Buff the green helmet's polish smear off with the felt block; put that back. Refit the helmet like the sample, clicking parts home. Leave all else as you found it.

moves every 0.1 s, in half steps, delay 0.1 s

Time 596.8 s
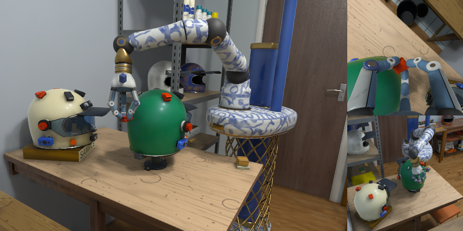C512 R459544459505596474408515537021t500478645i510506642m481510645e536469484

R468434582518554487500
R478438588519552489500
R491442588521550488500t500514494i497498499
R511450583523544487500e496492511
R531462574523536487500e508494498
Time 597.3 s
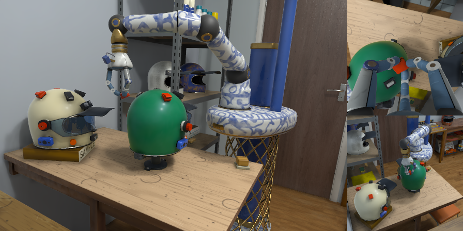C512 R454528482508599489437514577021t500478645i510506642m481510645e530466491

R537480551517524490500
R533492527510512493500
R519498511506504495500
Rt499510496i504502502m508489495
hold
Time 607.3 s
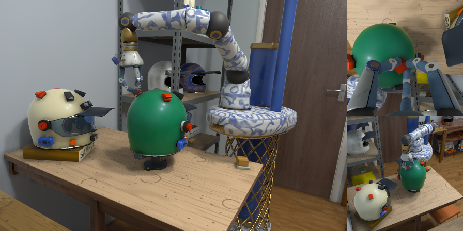C512 R463527492509600501449504586016t500483644i508505642m485514646e538463486

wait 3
R504510498
R504508498
R505508496
hold
R506510495
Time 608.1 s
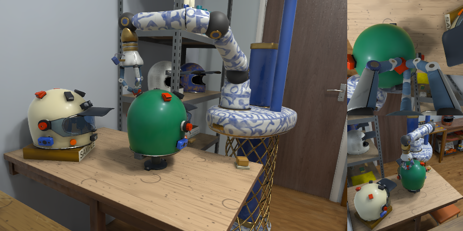C512 R463527492510600500449505586016t500483644i508506642m485514646e538463486

hold
R506512495
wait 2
R505510496
hold
R505508496
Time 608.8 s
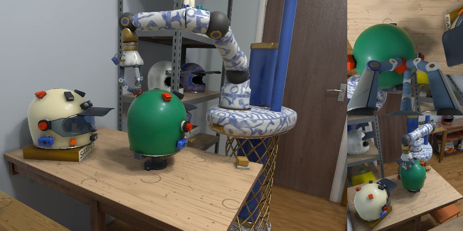C512 R463527492510600501449504586016t500484644i508506642m486515646e538463486

hold
R504508494
R506510493
hold
R506510495
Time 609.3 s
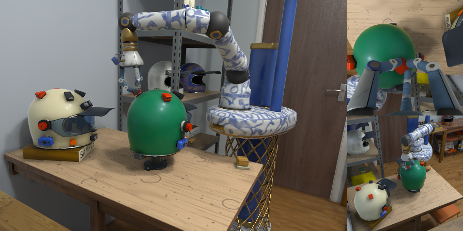C512 R463527492510600501449504586016t500484644i509506642m486516646e538463486

hold
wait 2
R505508496
R504506494
hold
R506506493
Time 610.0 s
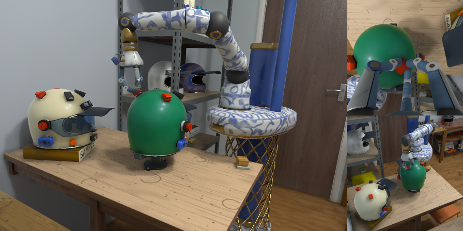C512 R463527491510599501449505586016t500484644i509506642m487516645e538463486

hold
R506506495
R506508495i489494493m513481491
hold
hold
R503504496i488494493m512481491
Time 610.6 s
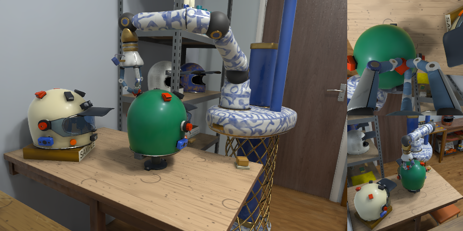C512 R463527491510600501449504586016t500484644i509506643m487516645e539463486

R502502499
R497498504
R492492506
R490490507i490496494
R493492508t500508497i497500498m509487494
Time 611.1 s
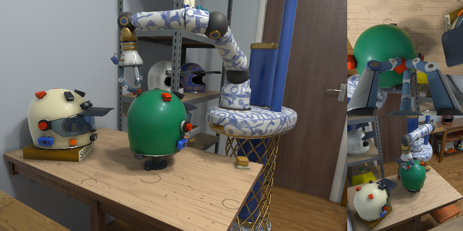C512 R462526492510599501449505586015t500482645i507505642m485513646e537463487

R497496504
hold
Rt500509496i497499498m510488494
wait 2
R502500499501502502500
R503500501500504504500
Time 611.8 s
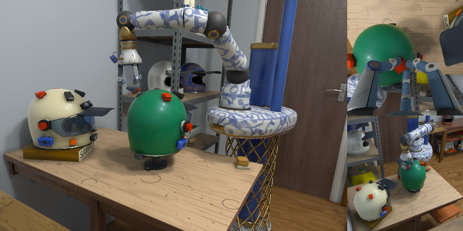C512 R462525492510599500449505586016t500482646i507506642m485513646e536463488

R504500500500506509500i498498499m510489495
R506502499501508511500
R505502497502508508500
R504500498
R500500500499502503500
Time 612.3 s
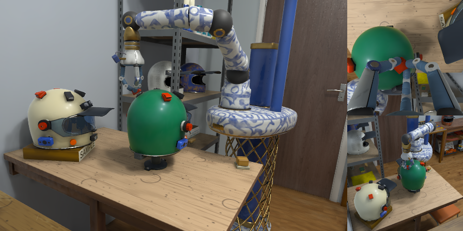C512 R463526492503600501454501589016t500481646i508506642m485513646e541462486

hold
Rt500510495i498497498m509489494
hold
hold
hold
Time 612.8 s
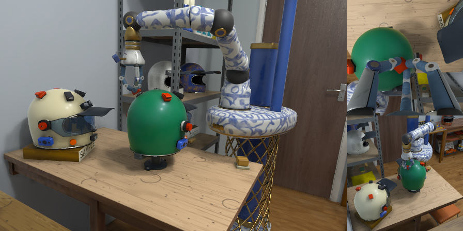C512 R463526492502600500455501589016t500482646i508505642m485513646e542461485

R502500499
R502502499501500497500
R504502500501502497500
R503504501
R504504500
R504504500
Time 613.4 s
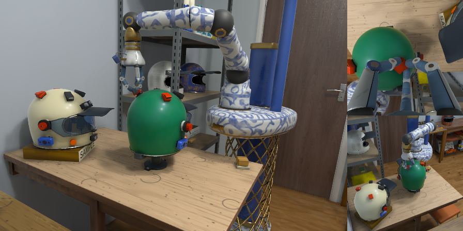C512 R463526492504600500455501590016t500482645i508505642m485513646e542462485

R504504500t500510495i496498497m509488494
R503504501i497498498m508488495
Ri496498497m508488494
Rt500512494i494497496m510487493
Rt500513493i492496495m512485492
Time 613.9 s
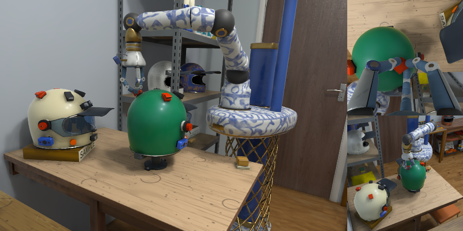C512 R464527492503600500455501590016t500482645i509504642m486514646e543462485

R503502501t500514494m513485492
hold
Rt500517492i488493492m517483489
R504504500499500498500t500526484i478488482m527477478e500506496
R505506502t500528482i475486478m530475474
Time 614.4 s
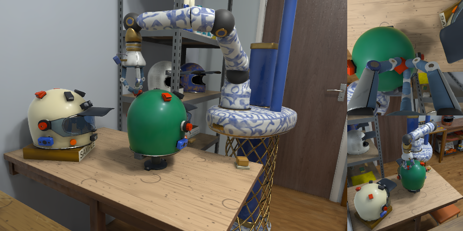C512 R464527492503600501455501590016t500482645i509505642m486514646e543462485

R508510503i474486478
R512512503m530474473
R514516502i474485477m529473474
R517520503t500525485m531474472
R519520502
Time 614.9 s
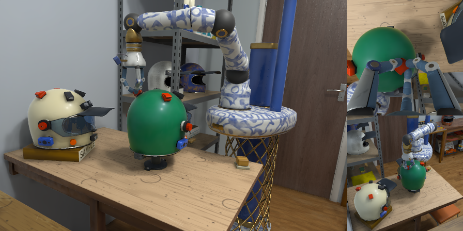C512 R464527492503600500456501590014t500484644i509505642m488516645e543462484

R519520502
hold
hold
R509510505t500521487i477487481m528478476
R502502504t500509495i490495493m515487489
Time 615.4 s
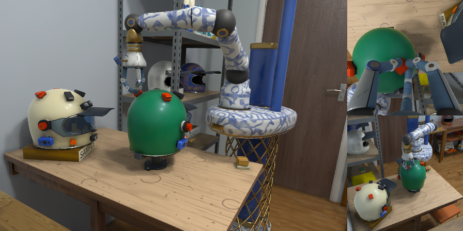C512 R464528492503600499457502590014t500485643i509505642m489516645e544462484

R500500504t500494501i508505502m497498499
R502498504t500488503i515509504m490502501
R501494502t500487504i517511506m488502502
R496490502t500490503i511507504m487498502
R491486500t500497501i503502501m494497501
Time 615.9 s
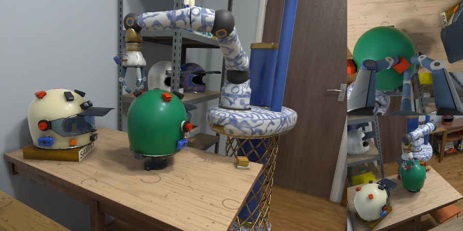C512 R464527492504600500456502590037t500473647i523513646m480517646e543462485

R491486500t500501500
R494490501m501499500
hold
hold
hold
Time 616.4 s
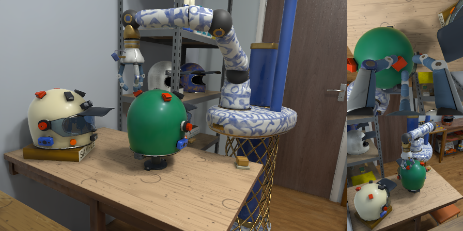C512 R462524492504600500455502590039t500472647i524514647m477513646e541461486

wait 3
R489490501502500504500
R476478500502498508500
R454458502501496517500
R436440504500496524500e482498513
R427430506496500529500
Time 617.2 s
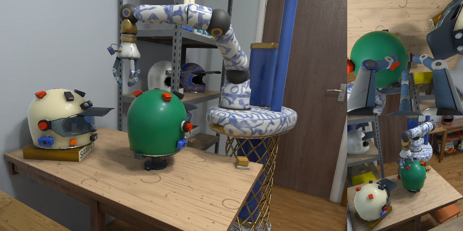C512 R455518492495600501454497589039t500472647i524514647m477513646e539461487

R427434506491502527500
R445448506490502520500
R466468503492500511500
R482484500495500504500
hold
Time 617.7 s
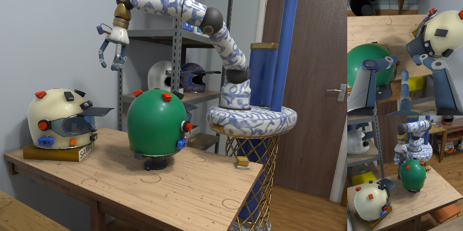C512 R440504493479598495455495589039t500472647i524514647m477513646e534459493

hold
hold
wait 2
Rt500495499i505503500m495503500
Rt500489499i509506500m490506500
Rt500485500i514508500m486508500
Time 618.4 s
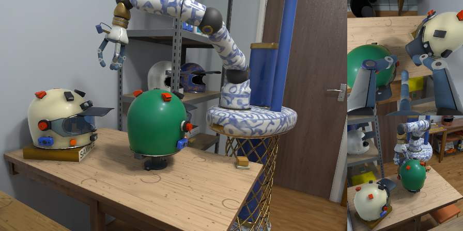C512 R440504493479598495456495589040t500472647i524514647m476514646e533459494

Rt500483500i515509500m485509500
Rt500483500i516509500m484509500
Rt500482500i516509500m484510500
Rt500485500i514508500m486508500
Rt500491500
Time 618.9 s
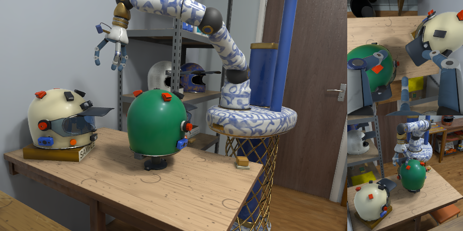C512 R440504493479598495456495589091t500446647i546527647m454526647e533459494

hold
hold
hold
hold
hold
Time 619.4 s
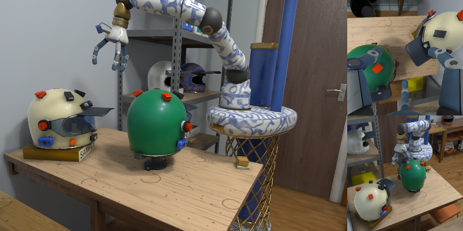C512 R440504493479598495456495589110t500437647i554532647m445531647e533459494

hold
hold
hold
hold
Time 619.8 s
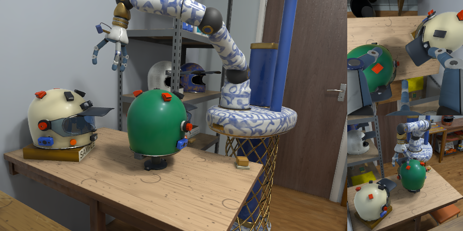C512 R440504493479598495456495589110t500437647i554532647m445531647e533459494

hold
hold
hold
hold
hold
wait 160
done
